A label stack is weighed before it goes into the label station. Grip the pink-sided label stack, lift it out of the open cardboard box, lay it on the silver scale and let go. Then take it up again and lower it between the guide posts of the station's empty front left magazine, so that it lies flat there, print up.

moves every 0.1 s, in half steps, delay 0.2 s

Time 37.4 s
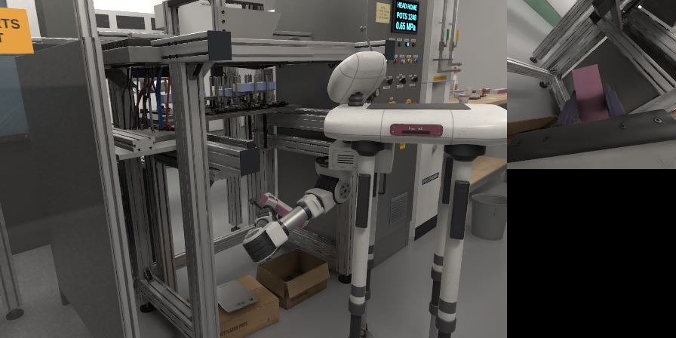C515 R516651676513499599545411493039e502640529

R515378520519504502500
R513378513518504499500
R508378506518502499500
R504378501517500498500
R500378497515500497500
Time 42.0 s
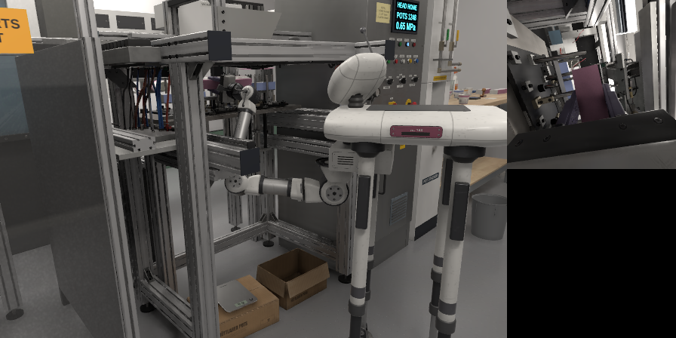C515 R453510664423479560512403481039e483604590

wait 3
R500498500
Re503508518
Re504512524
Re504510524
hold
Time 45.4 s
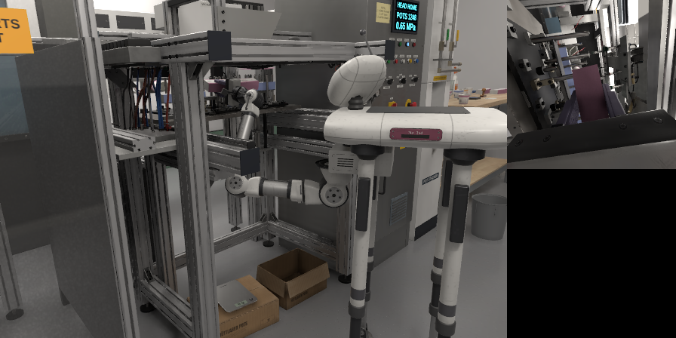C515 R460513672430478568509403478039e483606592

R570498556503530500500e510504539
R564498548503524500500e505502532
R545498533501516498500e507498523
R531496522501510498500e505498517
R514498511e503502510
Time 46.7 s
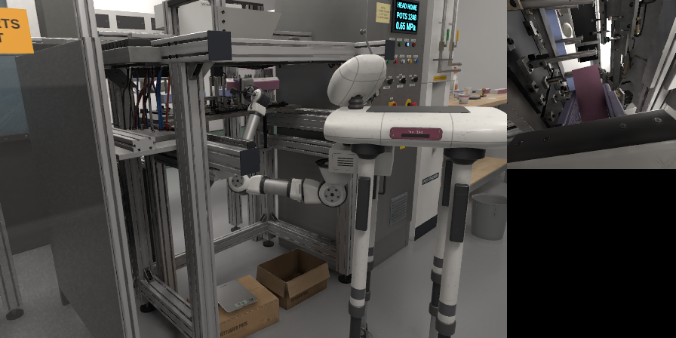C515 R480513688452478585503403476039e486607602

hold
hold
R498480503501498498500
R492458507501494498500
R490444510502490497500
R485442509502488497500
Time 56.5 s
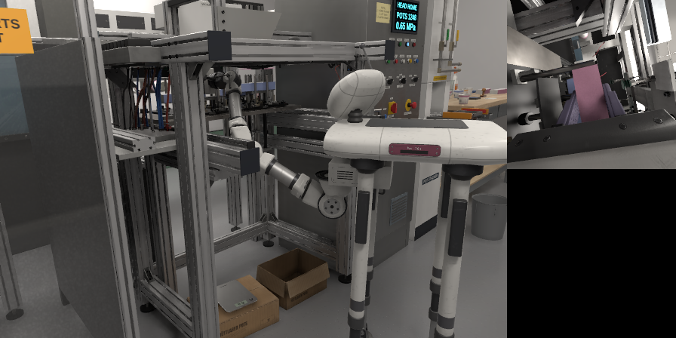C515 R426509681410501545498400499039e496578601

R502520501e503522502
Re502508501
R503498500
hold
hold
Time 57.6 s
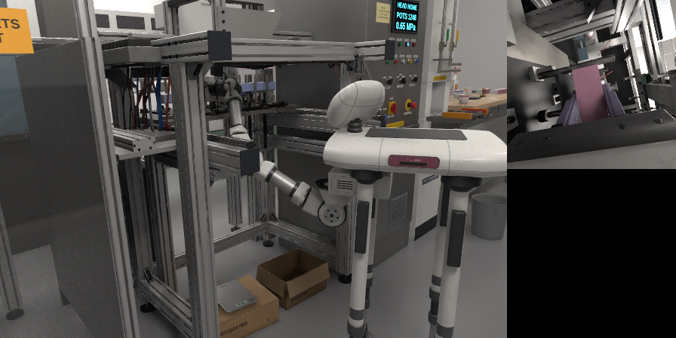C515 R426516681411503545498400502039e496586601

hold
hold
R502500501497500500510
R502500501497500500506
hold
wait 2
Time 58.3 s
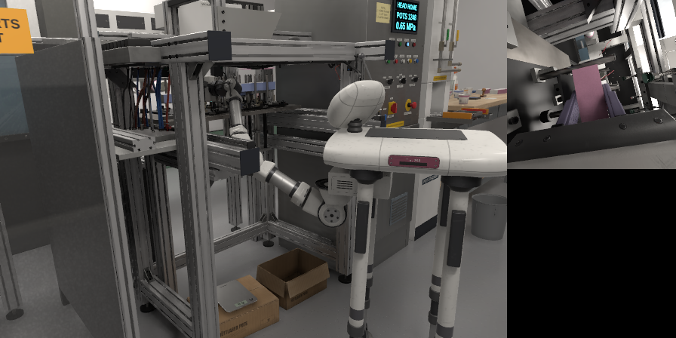C515 R426517681410504544498400505039e496586601

hold
R507500498
R516500492
R523502490
R526504487
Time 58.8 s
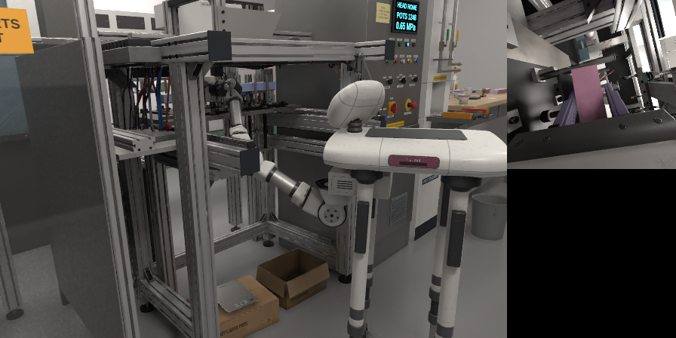C515 R427517681410504544498400505045e496586601

R527502486
R525498484
R526496487
R530496485
R526496487
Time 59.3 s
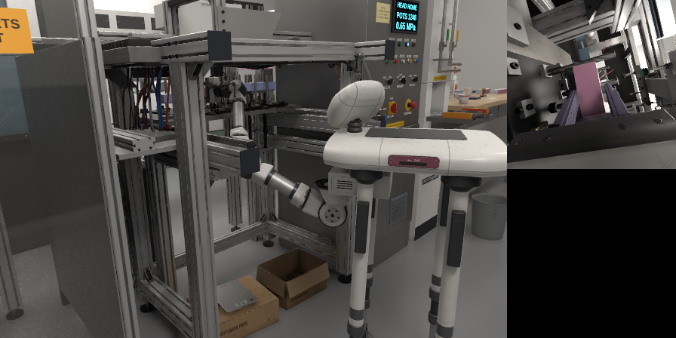C515 R432518679410503544499400505045e494588597

hold
hold
R497504500500500500500
hold
hold
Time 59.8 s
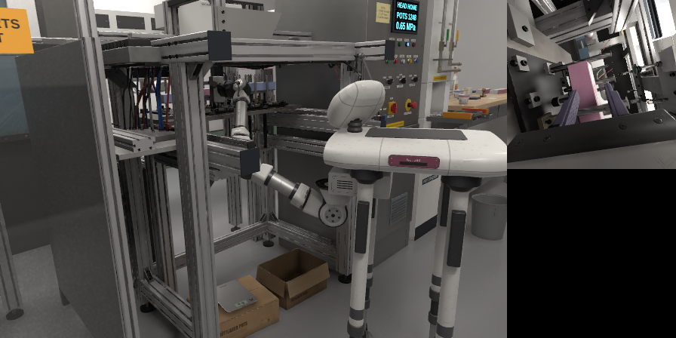C515 R436518676410503544499400505045e493588595

R512498484495500496540
R531494471492502491540e503488490
R552488473490504490540e507482491
R563492489490508490540e510480497
R561494497492508494540e510482500
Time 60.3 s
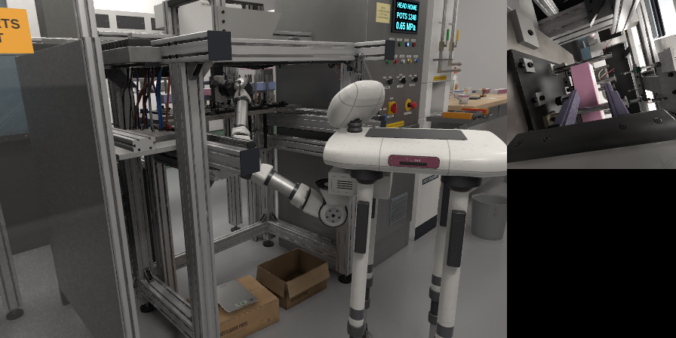C515 R439517673411507545496400508045e494587593

R547494502494508495531e508488503
R525498504e505492504
hold
hold
R498500499
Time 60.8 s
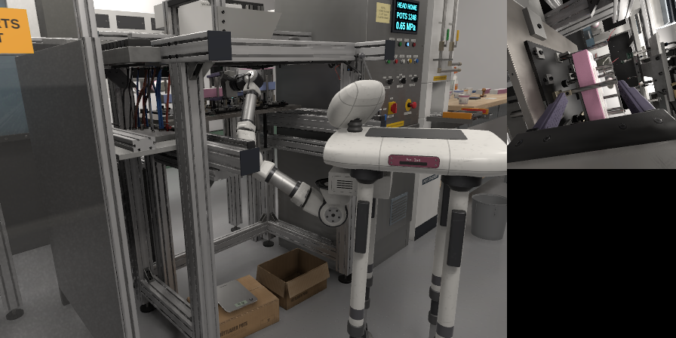C515 R452516672414514550492401514090e495583593

hold
hold
R500500500
hold
hold
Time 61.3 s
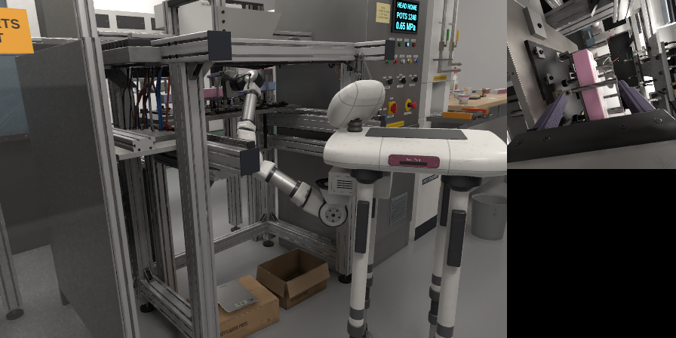C515 R452516672414514550492401514090e495583593

hold
hold
hold
hold
hold
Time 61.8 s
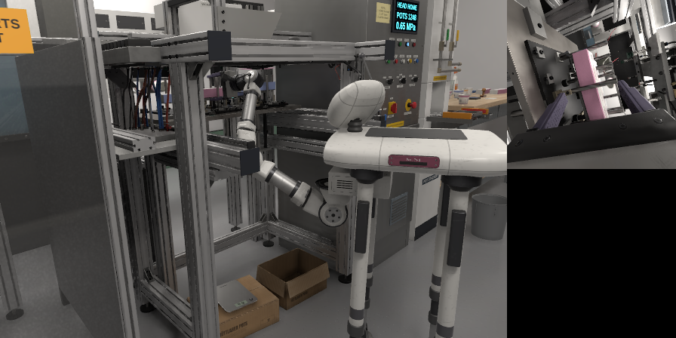C515 R452516672414514549492401514090e495583593

done
